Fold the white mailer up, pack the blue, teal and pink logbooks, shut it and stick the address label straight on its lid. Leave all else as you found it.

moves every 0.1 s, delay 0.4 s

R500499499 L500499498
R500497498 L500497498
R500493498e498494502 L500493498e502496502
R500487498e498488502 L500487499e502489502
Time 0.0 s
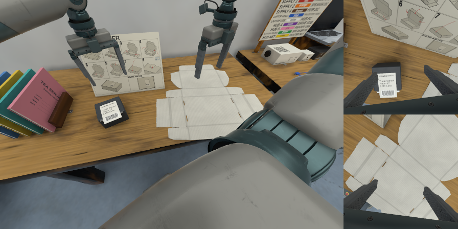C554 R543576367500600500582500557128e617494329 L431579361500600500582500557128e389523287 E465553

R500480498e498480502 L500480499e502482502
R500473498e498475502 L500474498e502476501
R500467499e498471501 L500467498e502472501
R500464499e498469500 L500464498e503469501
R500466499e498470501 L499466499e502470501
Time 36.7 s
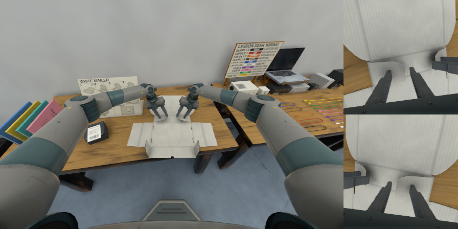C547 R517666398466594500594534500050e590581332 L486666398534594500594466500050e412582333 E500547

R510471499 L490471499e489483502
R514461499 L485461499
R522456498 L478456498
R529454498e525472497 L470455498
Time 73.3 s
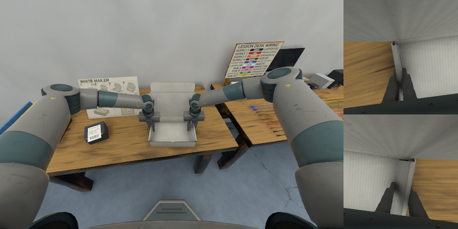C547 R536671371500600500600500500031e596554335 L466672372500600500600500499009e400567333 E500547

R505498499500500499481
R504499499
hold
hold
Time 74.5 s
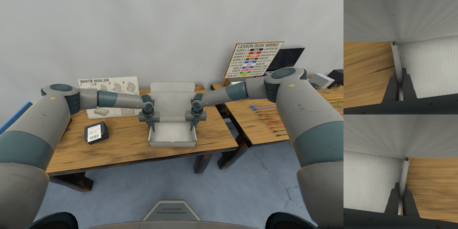C547 R538670371500600500600500500009e597554334 L466672372500600500600500499009e399567332 E500547

hold
hold
hold
L500496499
R501501499500500497500 L500478500
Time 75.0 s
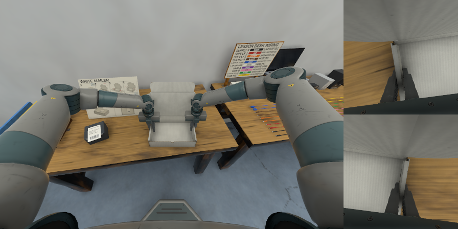C547 R538670371500600500600500500009e597554334 L466672372500600500600500499043e399567332 E500547

R503502499501500493507e486507505 L500456501
R504504499500501490500 L500439501
R505505499500501488510 L501433499
L510439495502501499500e495464500
L520449489505501498500
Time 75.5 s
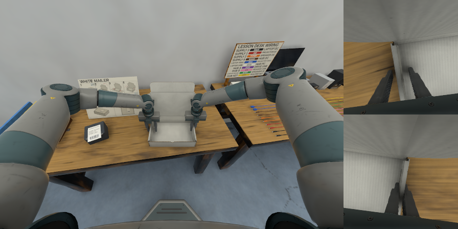C547 R538670371501600500600499500009e596554335 L465669372500600500600500499044e398564332 E500547

R501500500501500497500 L536464481508501496500
L549476474511501495500
R501499499501500499494 L558486469512501493500
L562491467513501493500
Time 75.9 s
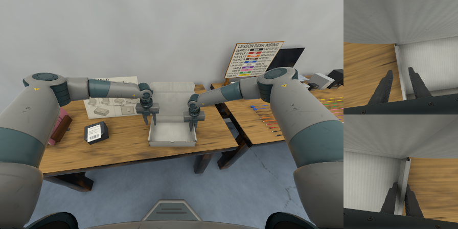C547 R539671371510599499599490499019e592554336 L467649372501600501600499499044e396552332 E500547

L564494468514501492500
R501500499500500499500 L565496469515502492478
R501500499500500499496 L566498471517502491500
L567499472517503491460
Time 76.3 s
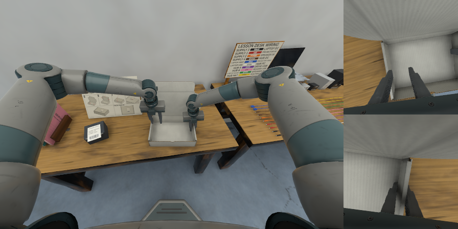C547 R539671372512599500599488499016e591554336 L482641364506599513600494498044e400549334 E500547

L567500472518503491478
L566501473517503492500
L564505477515503492500e559525507
L561510484513503493500e557528503
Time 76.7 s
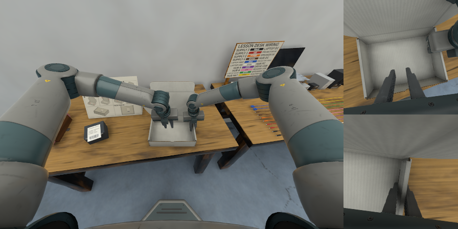C547 R539671372510599500599490499015e592554336 L502640355514595529599487494007e413553338 E500547

L555519493e552528500
L547526500
R501499499500500497500 L532531503
L518532503
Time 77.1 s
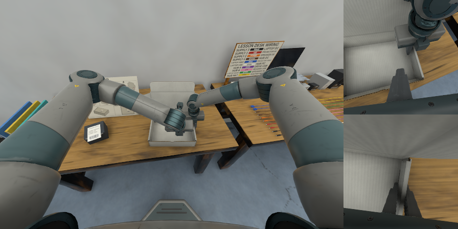C547 R539671372510600500600490499015e592554336 L522641347523586545597480488000e431561341 E500547

L507528501
L502521500
R499499499 L500518499500500500500
R499499499500500498500
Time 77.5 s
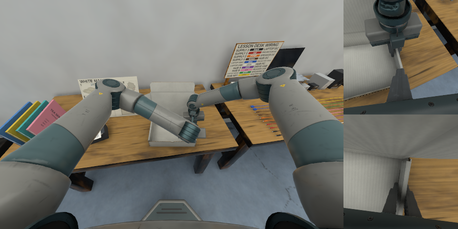C547 R539671372510600500600490499015e591554336 L536650347526583549597478486000e443570340 E500547

R497499499500501501500
R494499499501501504510
R492499499500501507508
R491498500501500508509
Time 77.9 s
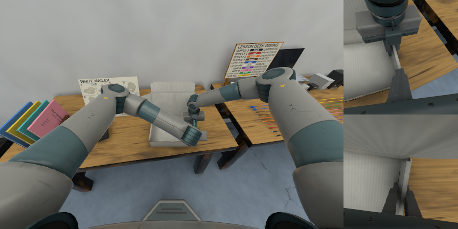C547 R540672373510599499599490500015e592555337 L538653348527582551596477486000e444572341 E500547

R493498500500500507500
hold
hold
L498515499
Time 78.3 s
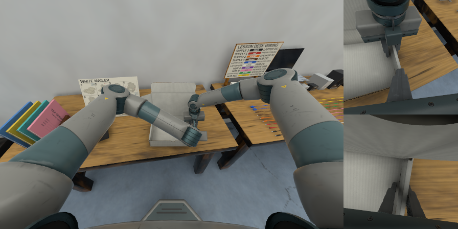C547 R538672373505600500600495499024e595556336 L538653348527581551596477485000e444573341 E500547

R500500501 L497506499
L495495498
L485479495
L471463491
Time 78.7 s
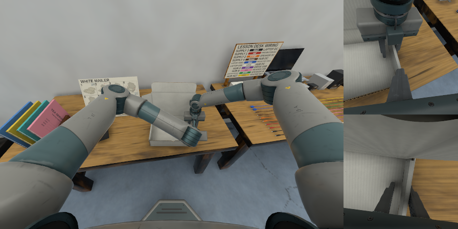C547 R537671373500600500600500499034e596556336 L539653348528581551596476485000e444573341 E500547

L457453486496499502500
L448454481492499504500
L442460480488497507500
L439465479484497509500
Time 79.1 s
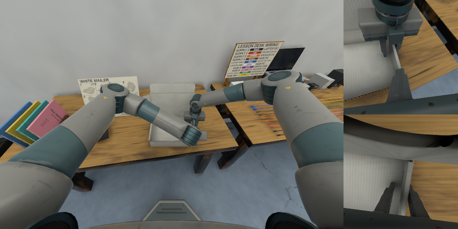C547 R536671372500600499600500499034e596556334 L534648346527583550596478486000e440568340 E500547

L437467478482496510500
L439469477481496510500
L455477482486497508500
L474486488491498505500
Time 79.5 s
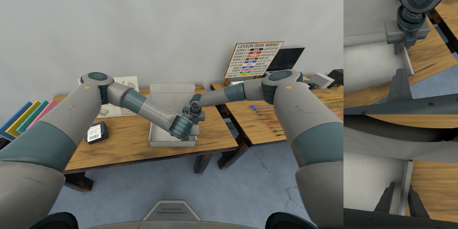C547 R536671372500600500600500499034e596556335 L520636342522587543597480489000e427556341 E500547

hold
hold
hold
hold
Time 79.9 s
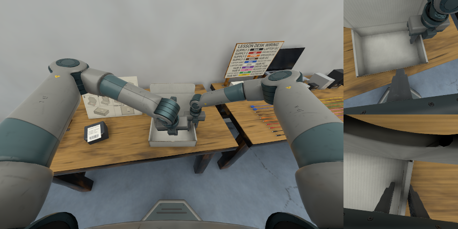C547 R536671372500600500600500499034e597556335 L503628336512595528599488495000e415546339 E500547

R500486499 L489497499499493499500e492497497
R501472499 L478495499498485499517
R502461499501499500500 L470494499497479498500
R503457499500499500503 L467493499497476498534
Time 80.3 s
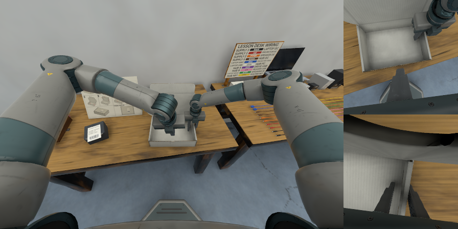C547 R536671372500600500600500499034e596556334 L502627335511596525599490496000e414545339 E500547

R504456499500499500500e509474496 L467493499497476498500
R503456499e507473496 L467492499497476498500
R503457496e508474495 L466492499496475498500
R503458493e508473494 L466492499496475498500
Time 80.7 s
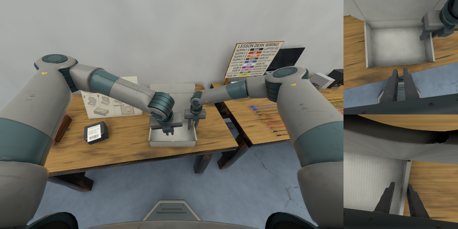C547 R537663372500600500600500499036e599550334 L496626335508597525599489512031e408544337 E500547

R505459489e512476492 L467492499496475498500
R506462485500499500481e513477491 L467493499496476498500
R509466481 L467493499497476498500
R513470478500500500478 L467493498497476498500
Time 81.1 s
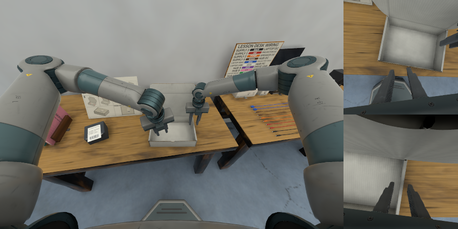C547 R538650372500600500600500500037e603541332 L485624336504597523592487538034e399544333 E500547

R516475474 L468492498497475498500
R520480471 L467492498496475498500
R523485469 L468492499496475498500
R525488467 L467492498496476498500
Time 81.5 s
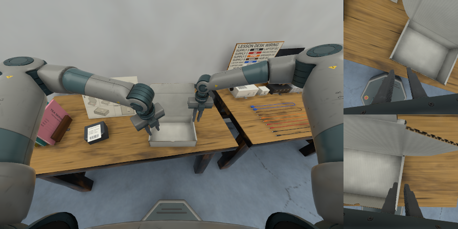C547 R541637366500600501600500501000e608533328 L473621336501598519576487564034e390543329 E500547

R526489467e526490480 L468492498496476498500
R526489466e526492479 L468493498497476498500
R526489466e527492477 L468493498497475498500
R527490465 L468492499497475498500e474496478
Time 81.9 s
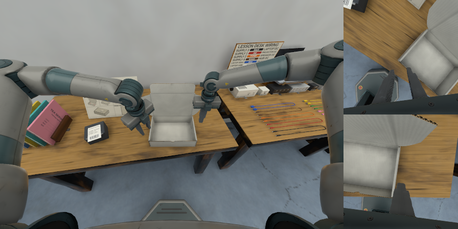C547 R546632359500600501600500500000e617529322 L465619336499599515558488581034e380543323 E500547

R527489466 L468492499496475498500e474495477
R526489466 L468492499496476498500
R526489466 L468492498496476498500
R526490466499500499500 L468492498496476498500
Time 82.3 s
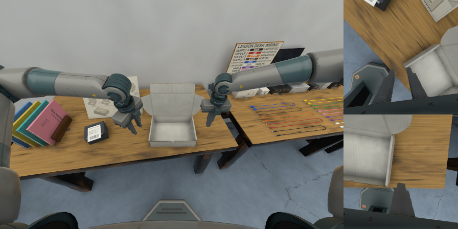C547 R556628347500600501600500500000e627526314 L453617336498599511531491595034e371542316 E500547

R526490466e531510470 L468492498496476498500
R526490466e533514467 L468492499497475498500
R527490466 L468492499497475499500
R526491468 L471492498497477499500
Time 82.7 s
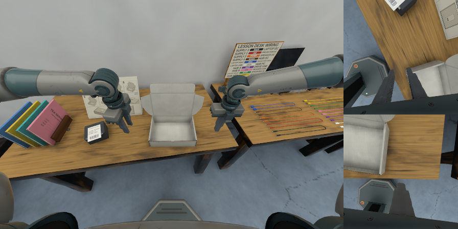C547 R563626338499600501600501500000e636525305 L444615336498600506508494600034e363541309 E500547

R518493476 L479494498497483499500
hold
L494499499
R501499498 L498500500
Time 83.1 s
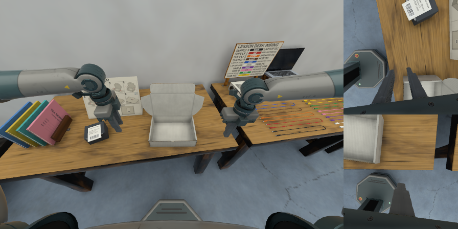C547 R571623328500600500600500500000e647529293 L434612336499600502480498598034e356542301 E500547

hold
hold
hold
hold
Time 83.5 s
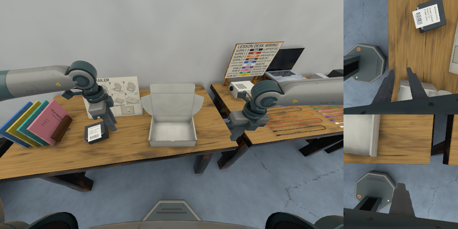C547 R575621323500600500600500500000e649530290 L430611336500600500469500595034e354542298 E500547

R501499499
L500499499
hold
hold
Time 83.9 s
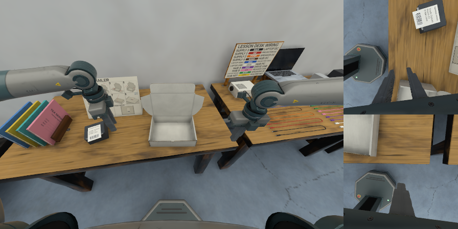C547 R575621323500600500600500500000e649530290 L430611336500600500469500595034e354542298 E500547

hold
B497505494
B491515483
B485527471
B479536462
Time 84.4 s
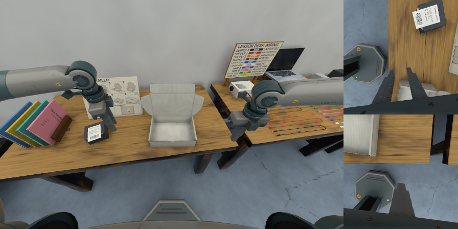C547 R575621323500600500600500500000e649530290 L430611336500600500469500595034e354542298 E500547

B475544453
B472551446
B470556440
B469557438
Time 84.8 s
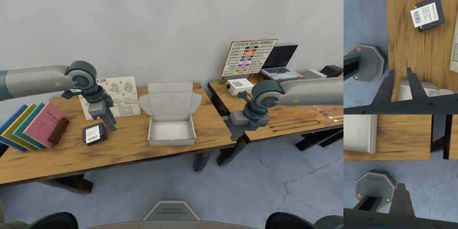C547 R574622323500600500600500500000e647530285 L429611335499600499469500595034e351542298 E500547

B469556439
B471554442
R500500499 B474549447
B477542455
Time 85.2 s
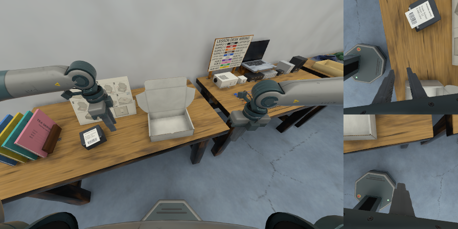C547 R575621323500600500600500500000e648530285 L430611336500600500469500595034e352542300 E500547

B481532465
B487522475
B493511487
hold
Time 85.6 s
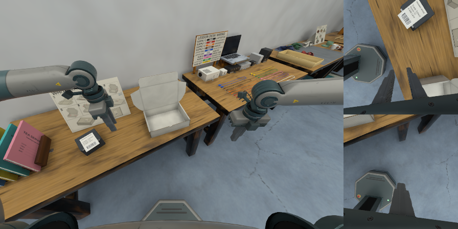C547 R575621324500600500600500500000e650530291 L430611336500600500469500595034e355542299 E500547

hold
hold
hold
hold
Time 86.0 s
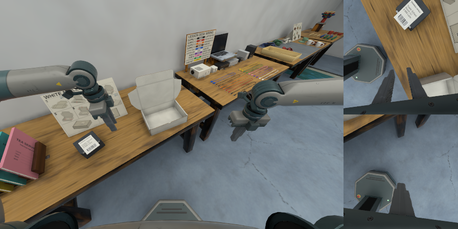C547 R575621324501600500600499500000e650530290 L430612336500600500469500595034e355542299 E500547

hold
hold
hold
hold
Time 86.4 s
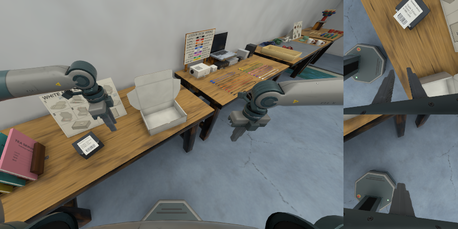C547 R575621323500600500600500500000e649530290 L430611336500600500469500595034e354542298 E500547

hold
hold
E503500
E521496
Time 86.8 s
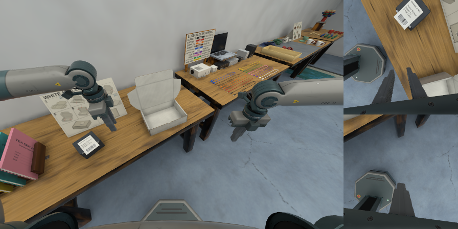C547 R575621323500600500600500500000e649530290 L430611336500600500469500595034e354542298 E500547

E551489
E583482
E602478
E602478
E581483
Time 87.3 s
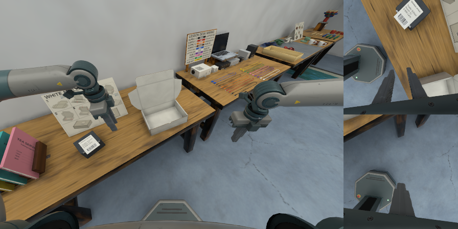C547 R579622320500600500600500496000e652530283 L435612338500600500473500596034e357542304 E502546

hold
hold
hold
hold
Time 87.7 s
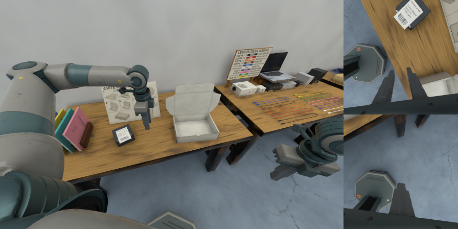C541 R610623276500600500588500453000e659532211 L488613355500600500518500598034e403544358 E528541

hold
hold
hold
L478498506500493500500
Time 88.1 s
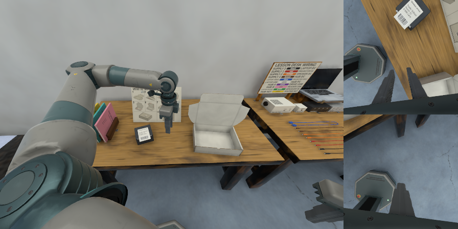C540 R613624267500600500584500447000e658532199 L497614355500600500525500597034e413544365 E533540

L456497514500485500500
L438496520500479500500
L430495521500477500500
L429495522500476500500
L429496522500476500500
L430496522500476501500
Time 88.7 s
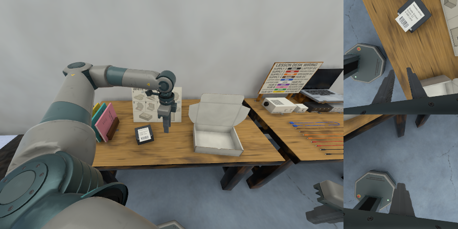C540 R613624267500600500584500446000e657532199 L490613358500600500516500599034e402546360 E533540

L429496522501476501500
L429495522501476501500
L429495522501476501500
L429495522500476501500
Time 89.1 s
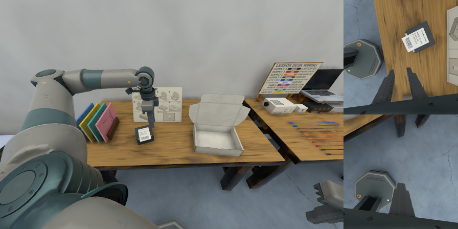C540 R613624267500600500584500447000e658532199 L468612365501600499491501600034e383549347 E533540

L430495522500476501500
L429495522500476501500
L430495522501476501500
Re500500502 L429495522501476501500e482509472
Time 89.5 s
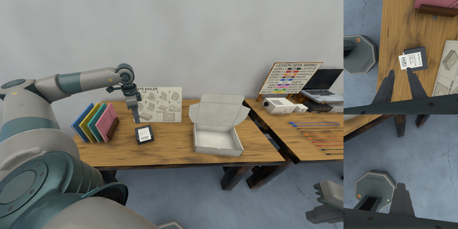C540 R613624267500600500584500447000e658532199 L446611373500600500465500594034e369552333 E533540

L429496522501476501500
L430495522501476500500
L430496522500476501500
L430495522500477501500
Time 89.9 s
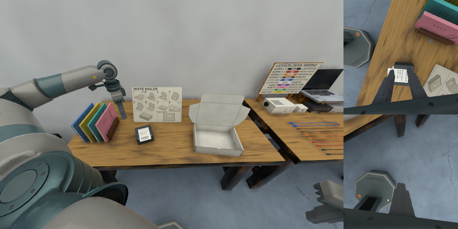C540 R613624267500600500584500447000e658532199 L424610381500600499441501581034e361554322 E533540

L430495522500476501500
L430495522501476501500
L430495522501476501500e501501501
L429495522501476501500e503500506
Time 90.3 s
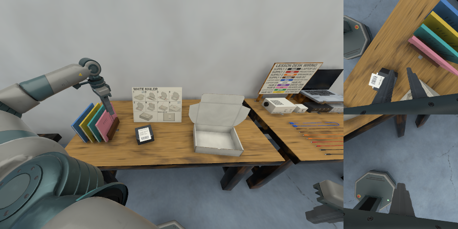C540 R613624267500600500584500447000e658532199 L399609389501600499420501561034e358556316 E533540

L430495523501476501500e506499511
L430495523501476502500
L431495523501477502500
L430494523501477502500
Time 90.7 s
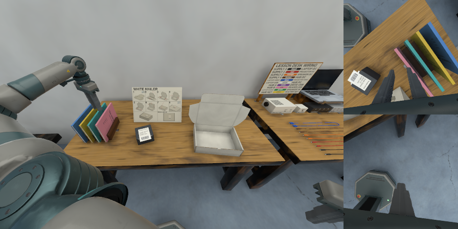C540 R613624267500600500584500446000e658532199 L380608396501600499409501541034e357556315 E533540

L434494522501478502500
L452495515501483502500
L474497508
L490498503
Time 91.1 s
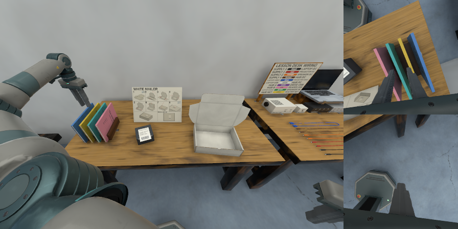C540 R613624267500600500584500447000e658532199 L357607403501600499401501516034e361554321 E533540

hold
hold
hold
L500517500
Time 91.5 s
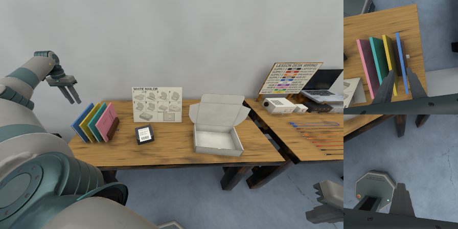C540 R613624267500600500584500447000e658532199 L343606408501600500400501498034e365552327 E533540

L500535500
L500548499
L500551499
L500548499
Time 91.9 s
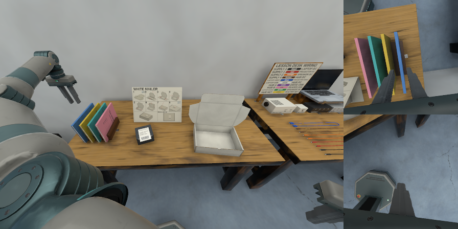C540 R613624267500600500584500447000e658532199 L342606408500600500400500498034e365552327 E533540

L500544498
L500541498
L500537498
L500526499
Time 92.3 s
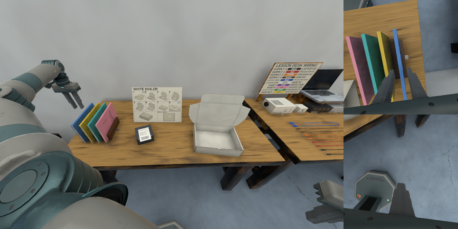C540 R613624267500600500584500446000e658532199 L342621409499600500400499498034e364554326 E533540

hold
hold
L500500498500500500500
hold
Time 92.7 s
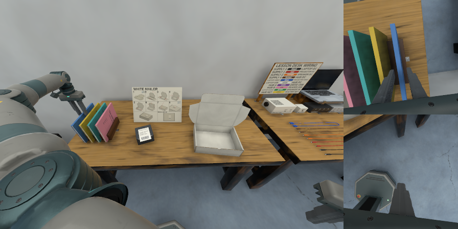C540 R613624267500600500584500447000e658532199 L342634409500600500400500498034e365555327 E533540

L501498498500500500466
L501498499
hold
hold
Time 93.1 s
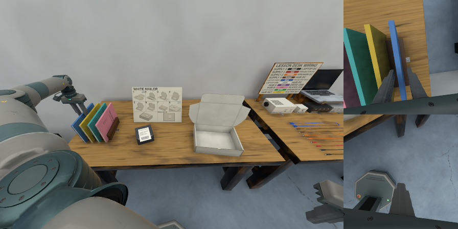C540 R613624267500600500584500446000e658532199 L342637409500600500400500498034e365555328 E533540

hold
hold
L500482492
L500466485
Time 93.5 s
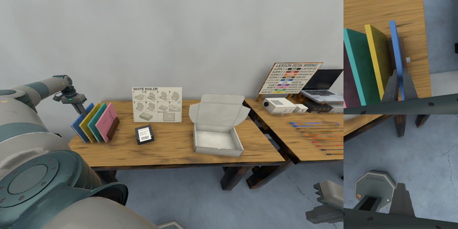C540 R613624267500600500584500446000e658532199 L342637409500600500400500498012e365555328 E533540

L501451476e482499470
L501444469e480502466
L501440461e479504462
L501439456e480505461
L502439453e482506462
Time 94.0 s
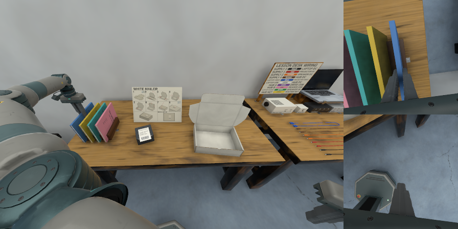C540 R613624267500600500584499447000e658532198 L343631406500600500400500498012e362554322 E533540

L502440451e483500463
L502440451e485491464
Re500498501 L505442452e487480464
Re500498501 L515449459500504500500e489474468
